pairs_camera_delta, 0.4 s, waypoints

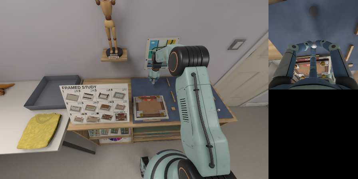R 161 -66 877, 0 61 80, 81 47 -36, 11, tips 0 -11 146, 13 8 146, -12 7 147. Base. Camera 737, 0 -61 -80

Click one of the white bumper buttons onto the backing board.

position x=-43 y=+121 z=-98 rotation rx=-0.3 ry=+0.0 rz=+0.0 grip=-11 thumb thumb_x=+0 thumb_y=+7 thumb_z=-4 index index_x=-11 index_y=-6 index_z=-5 middle middle_x=+10 middle_y=-6 middle_z=-6 | base forward=+0 left=+0 turn_left=+0.0
